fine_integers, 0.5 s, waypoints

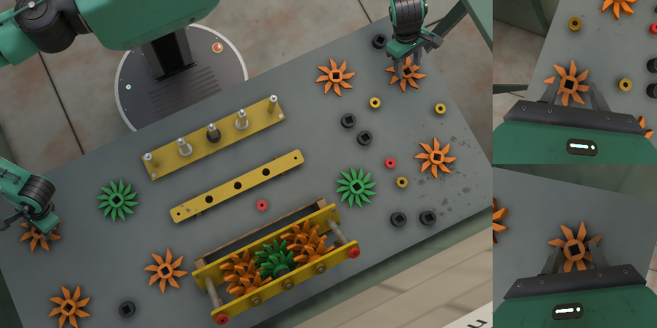R 437 -552 26, 23 -45 -86, -90 -43 -1, 55. L 464 597 58, 49 9 -86, 17 -98 0, 57. Base. Camera 712 -60 1367, -14 8 -99, 43 90 1
43715,-55230,2584,23688,-14937,6474,5469,46429,59704,5753,-29758,-2595,-8002,5737,0,0,0

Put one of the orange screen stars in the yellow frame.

43707,-55062,3323,23699,-14936,6420,3037,46425,59712,5748,-29766,-2599,-8002,5737,-8,2,1
